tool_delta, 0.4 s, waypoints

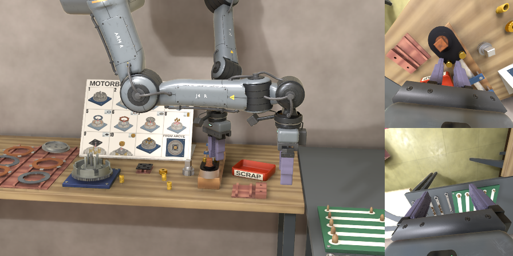R 236 558 1451, 0 100 0, 11 0 99, 94. L 81 679 1926, 0 100 0, -57 0 82, 27. Base. Camera 775, 0 29 96, 100 0 0

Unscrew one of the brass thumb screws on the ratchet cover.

R500500500 L500502510500500500500 B500500500
